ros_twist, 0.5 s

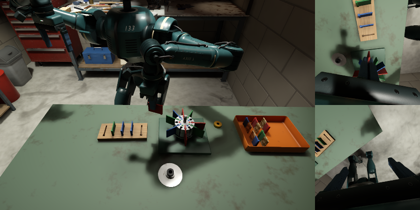R 344 -157 309, 0 0 -100, 0 -100 0, 110. L 392 302 178, 0 0 -100, -100 -5 0, 3. Base. Camera 801 503 598, -67 -30 -67, -41 91 0

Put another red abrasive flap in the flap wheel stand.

right_twist: {linear: {x: 0.000, y: 0.000, z: 0.000}, angular: {x: 0.00, y: 0.00, z: 0.00}}
right_gripper: {position: 0.110}
left_twist: {linear: {x: -0.039, y: 0.103, z: -0.089}, angular: {x: 0.02, y: 0.00, z: 0.60}}
left_gripper: {position: 0.000}
cmd_vel: {linear: {x: 0.000, y: 0.000}, angular: {z: 0.000}}
